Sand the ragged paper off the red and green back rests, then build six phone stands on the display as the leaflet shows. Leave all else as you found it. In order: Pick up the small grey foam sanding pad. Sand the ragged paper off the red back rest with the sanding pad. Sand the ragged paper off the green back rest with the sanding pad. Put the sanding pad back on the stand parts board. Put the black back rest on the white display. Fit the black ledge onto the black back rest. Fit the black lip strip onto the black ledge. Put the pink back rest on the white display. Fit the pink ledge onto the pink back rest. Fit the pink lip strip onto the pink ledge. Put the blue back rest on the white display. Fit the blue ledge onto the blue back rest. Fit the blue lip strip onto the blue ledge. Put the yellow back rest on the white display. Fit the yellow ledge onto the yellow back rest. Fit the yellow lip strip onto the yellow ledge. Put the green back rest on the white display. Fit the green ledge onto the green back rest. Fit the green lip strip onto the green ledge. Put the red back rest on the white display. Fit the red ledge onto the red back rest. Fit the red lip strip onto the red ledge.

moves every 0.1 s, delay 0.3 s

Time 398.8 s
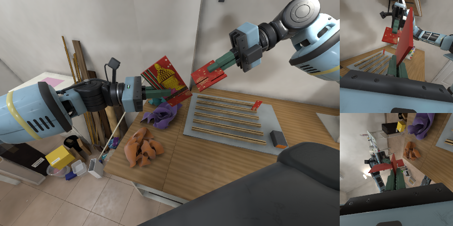C547 R527549336418555487554583509003e624549296 L499560326599504515515499401003e392548262

R494504500500501500500
R488508499500502500500e498499502
R485510498
R485510498
R485511498
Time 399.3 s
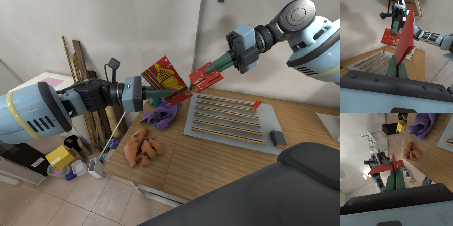C547 R524551336417555488554583508003e623549296 L499560326599504515515499401003e392548262

R487508498
R493504498
R498501499
hold
hold
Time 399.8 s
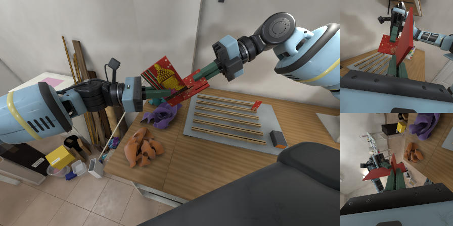C547 R517556335417555488554583508003e620551299 L499560326599504515515499401003e392548262

R495503499
R491506498
R489507498
R490506498
R494504499
hold
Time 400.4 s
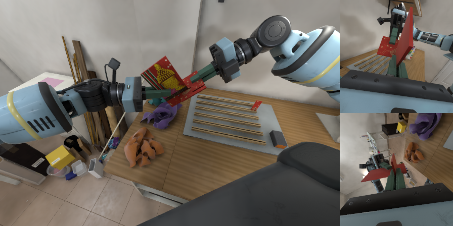C547 R514557335417555489555583508003e619552300 L499560326599504515515499401003e392548262

hold
R494504499
R487508498
R485510498
R487508498
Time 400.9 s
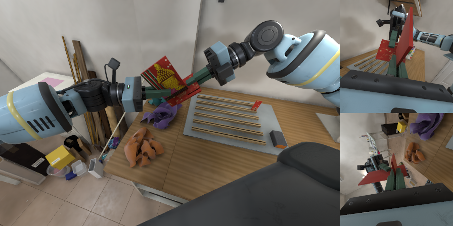C547 R512559334417555489554583508003e618553301 L499560326599504515515499401003e392548262

R490507498
R492505499
R495503499
hold
hold
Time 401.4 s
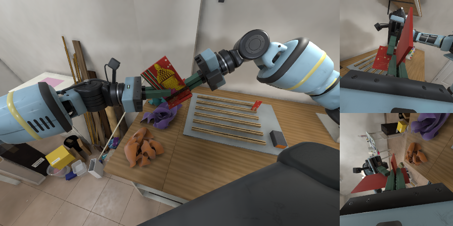C547 R505563333417555488554584508003e614555303 L499560326599504515515499401003e392548262

R500500500
R502499500
R504498500
R504497500
R503498501
R502498501
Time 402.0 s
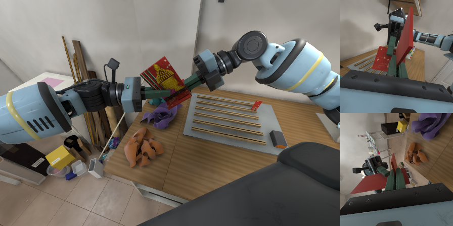C547 R506563333417555488554584508003e615555303 L499560326599504514515499401003e392548262

hold
hold
R502499501500500501523
hold
hold
R500500500
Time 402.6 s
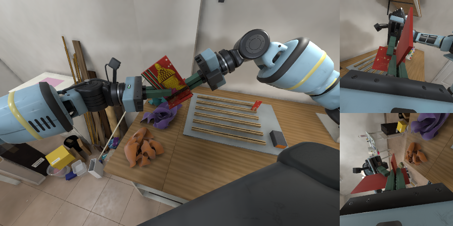C547 R506563333417555488554583508003e615555303 L499559326599503514514499401003e393548262

R506496501
R516489502e510491493
R528485505500501499522
R538486507500501498500
R543495511500502495500
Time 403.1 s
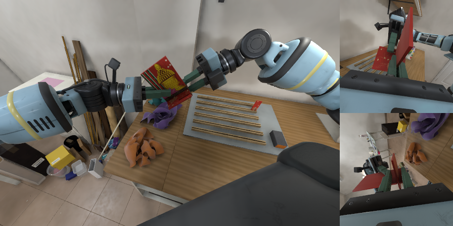C547 R509561334417554488554584508026e618553301 L499560326599504515515499401003e392548262

R543509515499504489500
R543519517499505485500
R545522518500505484500
R547522518500506485500
R548522518500506485500
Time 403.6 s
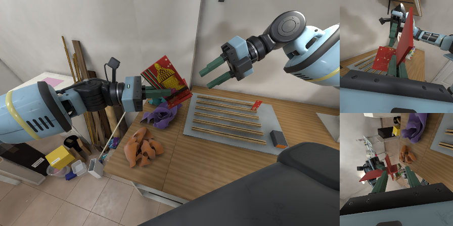C547 R530559340424564492564577504048e625549293 L499559326599504515515499401003e392547262

R547523518500506484500
R547522519500505484500
R547522519500505485500
R547522518499506485500e501496499
R548522518500506484500
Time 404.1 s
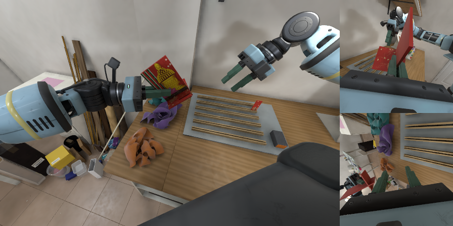C547 R557572350445583499583555496048e628547290 L499559326599504515515499401003e392547262

R548520518500506485500
R548521518500506485500
R547521518500506484500
R546520517500506484500
R543519516500506484500
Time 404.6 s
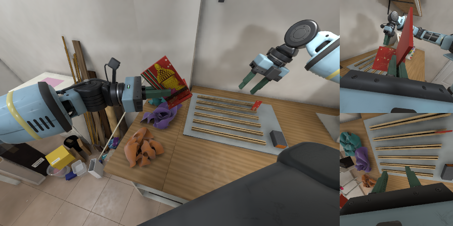C547 R583584360470595503594530486048e629547290 L499560326599504515515499401003e392548262

R536519514500505486500
R528520512501503490500
R520522509501501494500
R511523505
R504518502
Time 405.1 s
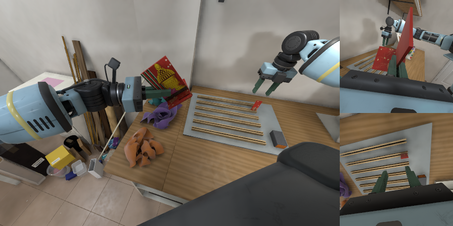C547 R607594368498600504597503476048e626549293 L499560326599504515515499401003e392548262

R501508500
hold
R500500500
hold
R501504500500501500500
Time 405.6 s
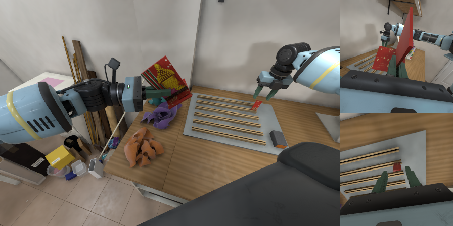C547 R611603370501600505597500476048e626551293 L499560326599504515515499401003e392548262

R501510499
R501516499
R501519499
R500518500
R500516500e500500500
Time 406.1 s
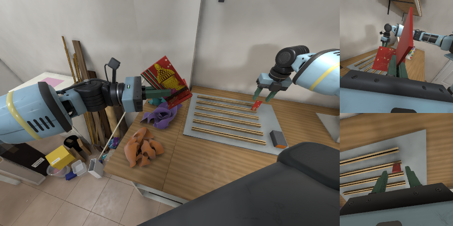C547 R612607370501600505597500475048e626552292 L499560326599504515515499401003e392548262

R500511500
R500504500
hold
hold
R500500500500500500460
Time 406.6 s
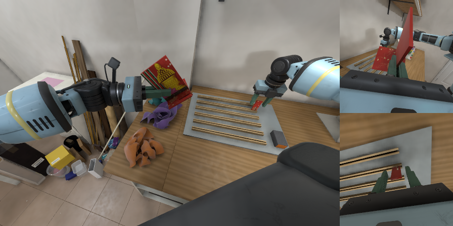C547 R612614370501600505597500475048e626553292 L499559326599504515515499401003e392547262

R500500500500500500460
R500500500500500500460
R500500500500500500466
hold
hold
hold
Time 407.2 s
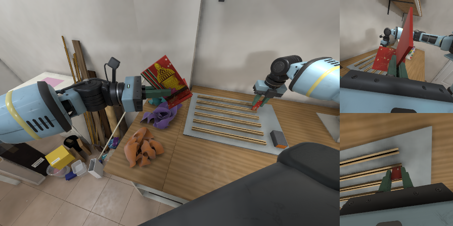C547 R612614370501600505597500475025e626553292 L499559326599504515515499401003e392547262

hold
R500490500
R500478500
R501467500
R500460500
R497453499
R493452496500499501500
R485458492500498504500
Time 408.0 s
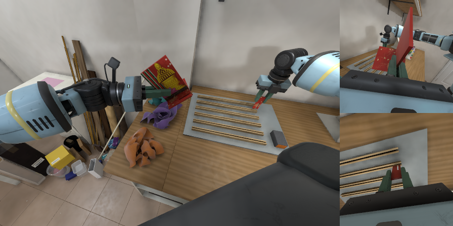C547 R612603370501600505597500475025e626550292 L499559326599504515515499401003e392547262

R477466488500497508500
R469474483500495513500
R462477480500494516500
R458478477500494517500
R456478476501494517500
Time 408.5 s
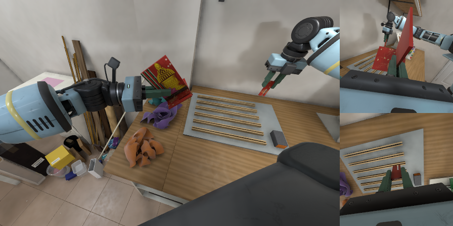C547 R603580366492600506597509478025e628546291 L499559326599504515515499401003e392547262

R455478476501494517500
R455477475500494518500e507495490
R454476475500493518500e506494491
R455476475501493518500
R455477475501494517500
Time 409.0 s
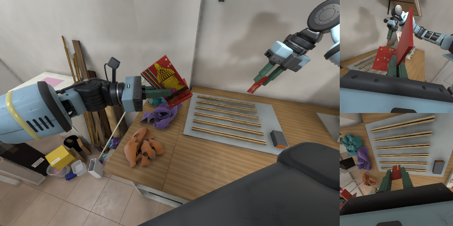C547 R580568353462592504592538490025e632544285 L499559326599504515515499401003e392547262

R455476475500494517500
R455475475500494518500
R456476476500494518500
R460478477501494518500
R464482480501494517500
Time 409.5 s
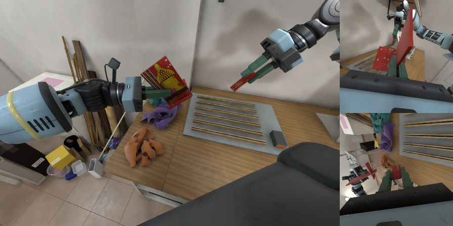C547 R555555339435576499576565501025e633543282 L499560326599504515515499401003e392548262

R468489485500496512500
R470497489500498506500
R474504493
R479508496
R488507498
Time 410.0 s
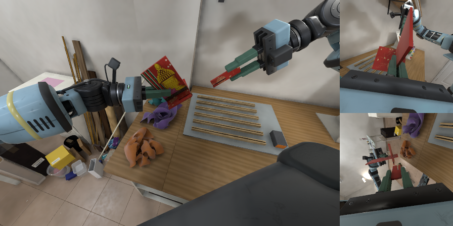C547 R535546328417556492555583508025e632544284 L499560326599504515515499401003e392548262

hold
hold
hold
hold
hold
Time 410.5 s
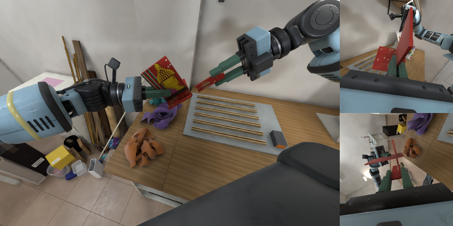C547 R528548326417555492555583508025e630545287 L499560326599504515515499401003e392548262

R494504500500500501500
R488508499
R485511498e496501506
R484511498e495500507
R485509498
R487508498
